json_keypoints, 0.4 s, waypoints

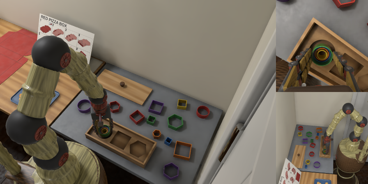R 344 -43 60, 0 0 -100, 48 -88 0, 59. Base. Camera -272 -452 1253, 59 21 -78, 34 -94 0
{"arm": {"points": [343.8, -42.7, 179.6, 324.8, -8.4, 59.4, 362.7, -78.2, 59.7]}, "base": [0.0, 0.0, 0.000]}

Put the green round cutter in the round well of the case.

{"arm": {"points": [344.0, -42.5, 170.0, 326.4, -10.8, 49.9, 361.5, -75.4, 50.2]}, "base": [0.0, -0.1, 0.000]}
